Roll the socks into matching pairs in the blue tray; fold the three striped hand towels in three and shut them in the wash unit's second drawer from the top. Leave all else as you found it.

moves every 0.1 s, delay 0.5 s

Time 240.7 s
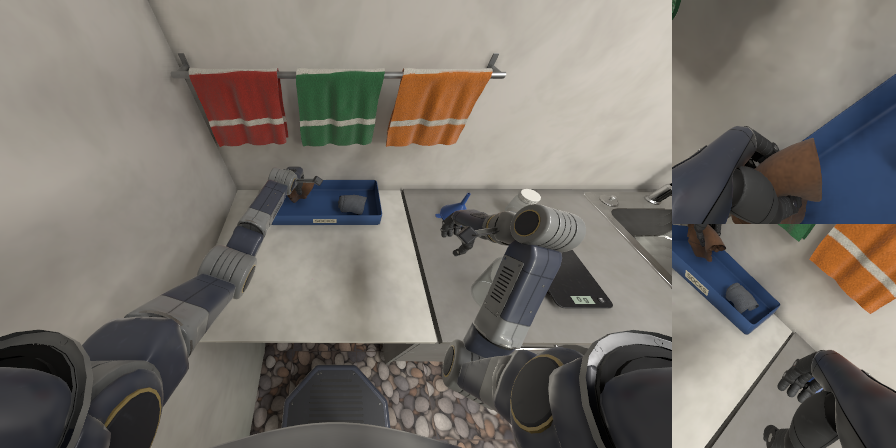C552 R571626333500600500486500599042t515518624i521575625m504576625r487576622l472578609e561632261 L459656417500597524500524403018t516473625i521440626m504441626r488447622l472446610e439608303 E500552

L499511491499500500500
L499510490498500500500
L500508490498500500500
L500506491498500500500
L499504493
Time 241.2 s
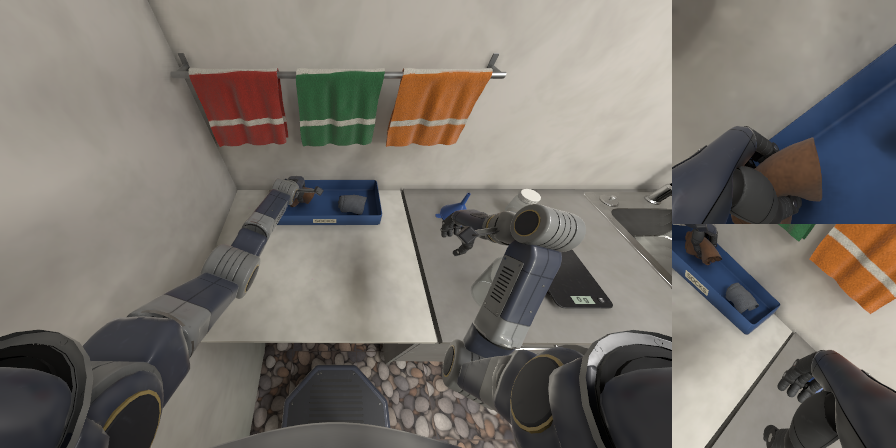C552 R571626333500600499486500599042t515518624i521575625m504576625r487576622l472578609e561632261 L459666415500597523500523403018t516473625i521440626m504441626r488447622l472446610e441608303 E500552

L499502494499500500500
hold
L500500498
hold
hold
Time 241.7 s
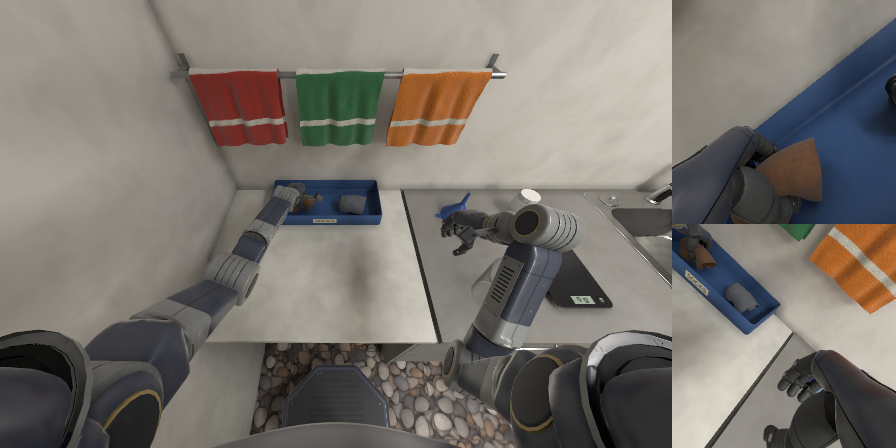C552 R571626333500600500486500599042t515518624i521575625m504576625r487576622l472578609e561632261 L459671411500598520500520402018t516473625i521440626m504441626r488447622l472446610e441611300 E500552

hold
hold
L499498498
hold
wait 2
Lt499498500i500500499m500498500r499497500l499497501
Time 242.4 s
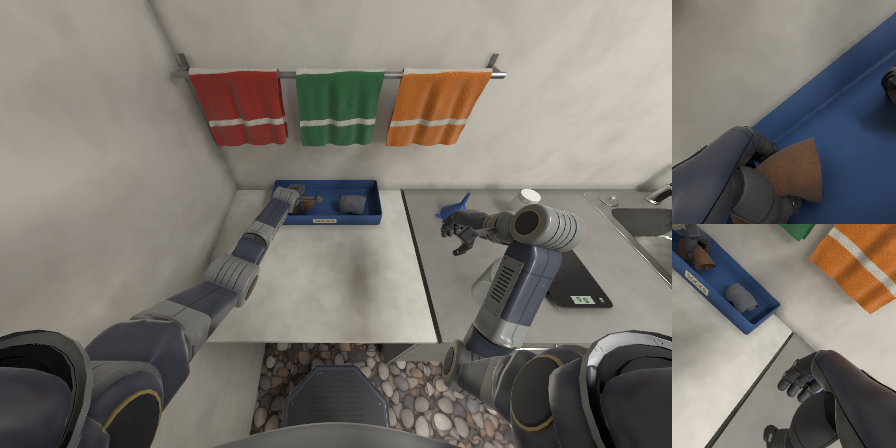C552 R571626333500600500486500599042t515518624i521575625m504576625r487576622l472578609e561632261 L459672410500598519500519402018t516473625i521440626m504441626r488447622l472446610e440611300 E500552

Lt499508501i500488501m500487501r499488501l497486503
Lt499519500i500481500m500475500r499470501l499471501
Lt500521499i500478500m500480500r500468499l501471498
Li500481499m500486499r501477498l502481497
Li500489499m500491499l502490497
hold
Ll501498499
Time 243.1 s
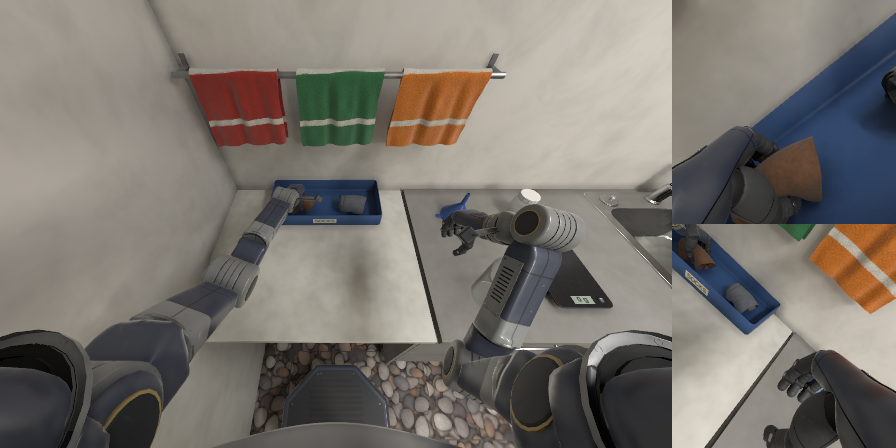C552 R571626333500600500486500599042t515518624i521575625m504576625r487576622l472578609e561632261 L459672410500598519500519402023t515475625i521437626m504437626r487443623l471441611e440612299 E500552

hold
hold
hold
hold
hold
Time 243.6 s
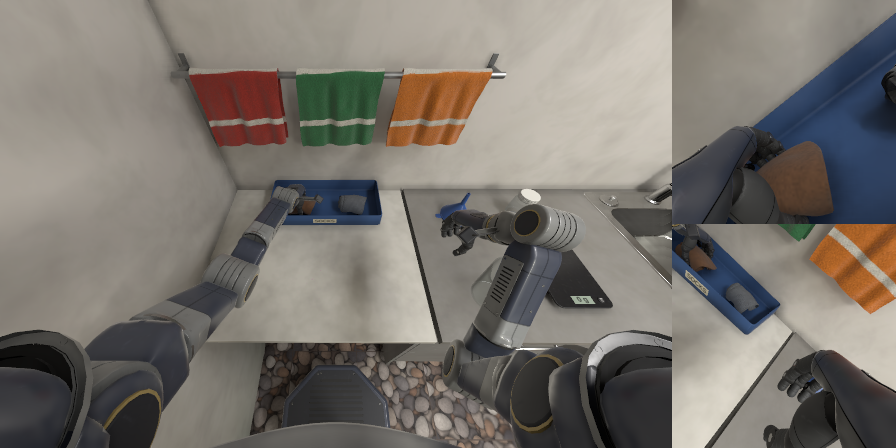C552 R571626333500600500486500599042t515518624i521575625m504576625r487576622l472578609e561632261 L459672410500598519500519402070t515496624i521411626m504412625r488410622l472411609e440612299 E500552

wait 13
L500496499
L500492499
L499489498
L499487498
L500484498
L500482499e495498502
L499482499
L499481499
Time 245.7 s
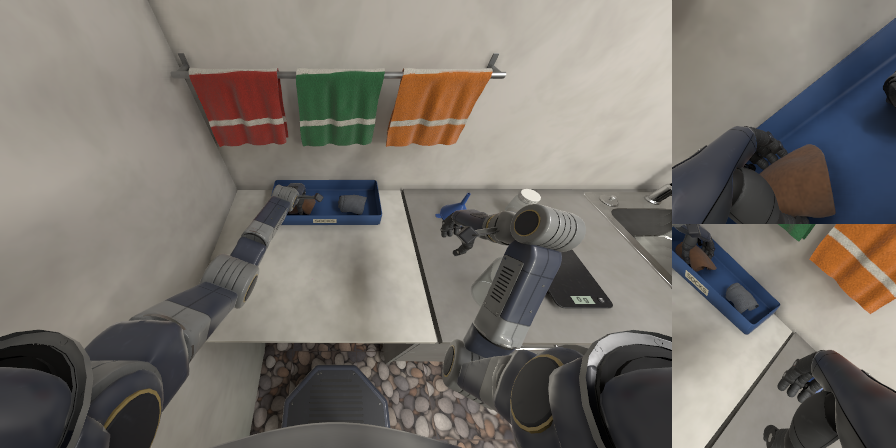C552 R571626333500600499486500599042t515518624i521575625m504576625r487576622l472578609e561632261 L459670410500598519500519402071t515496624i521411625m504411625r488410622l473412609e440612299 E500552

L500481498
L498481497
L494481492
L490480488499500500500
L486480484
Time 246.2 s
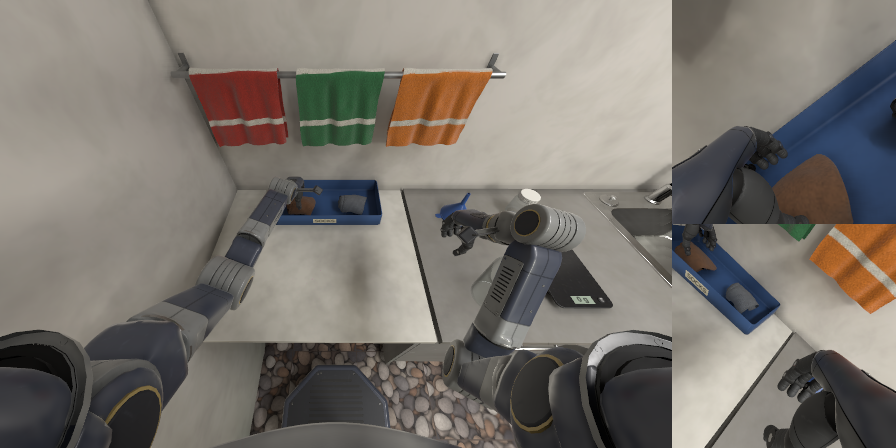C552 R571626333500600499486500599042t515518624i521575625m504576625r487576622l472578609e561632261 L459661410500598519500519402071t515496624i521411625m504411625r488410622l473412609e438612299 E500552

L483480481
L483482479499500500500
L484483480
L487487484
L490491489
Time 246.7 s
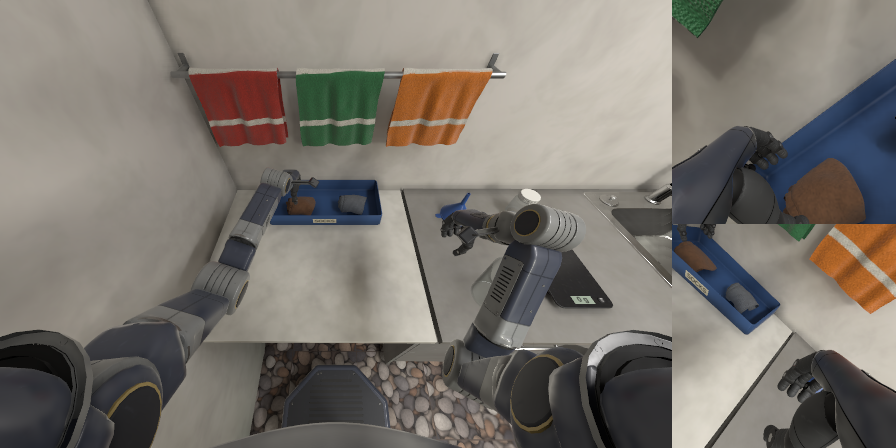C552 R571626333500600499486500599042t515518624i521575625m504576625r487576622l472578609e561632261 L456651407500598518500518402071t515496624i521411625m504411625r488410622l473412609e435614297 E500552

L495494494
L498498497
hold
hold
L499496490
